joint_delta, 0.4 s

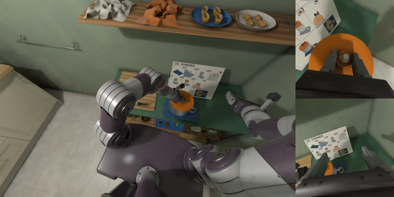R joints 40 -13 29 138 -52 -41 -155, 403 -325 449, 87 -5 -50, -7 -100 -2, 94. L joints -22 28 70 58 115 33 31, 475 -101 191, 33 -66 -67, -89 -45 1, 43. Torso joints 886. Base. Camera 4 19 925, 46 16 -87, 32 -95 0

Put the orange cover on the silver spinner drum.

L497498504499507495497490 B500500500
